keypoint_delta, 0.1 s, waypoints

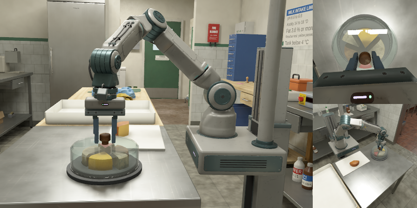R -143 251 823, -1 100 0, -99 -1 -17, 37. Camera 345, 0 17 99, 100 -3 0

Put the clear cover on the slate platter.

R499498500502499500502501500
